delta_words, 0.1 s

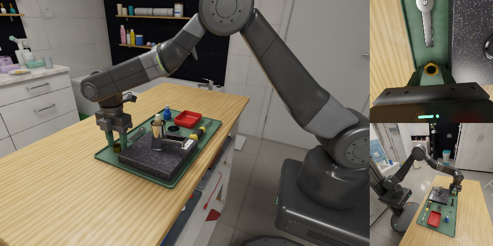R -219 395 575, 0 100 0, 89 0 -45, 47. Base. Camera 419, 1 47 88, 100 -3 0

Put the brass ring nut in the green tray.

R up 5 B500500500
